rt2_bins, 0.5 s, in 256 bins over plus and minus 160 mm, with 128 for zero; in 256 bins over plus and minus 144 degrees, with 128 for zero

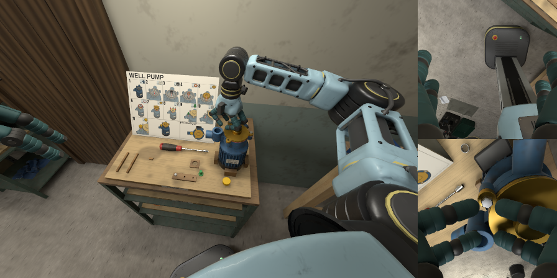R 462 -255 1006, 0 0 -100, -91 -41 0, 13, tips 19 -14 109, 19 14 109, -19 14 109, -19 -14 109. L 362 196 1205, 0 0 -100, 0 -100 0, 112, tips 19 66 131, 19 -66 131, -19 -66 131, -19 66 131. Base. Head -24 49. Camera 125 -32 1392, 60 -27 -75, -41 -91 0

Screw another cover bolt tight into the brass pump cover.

0 128 128 128 128 128 128 255 128 133 128 128 120 128 128 120 128 128 135 128 128 128 128 128 128 128 0 128 128 128 128 128 128 128 128 128 128 128 128 128 128 128 128 128
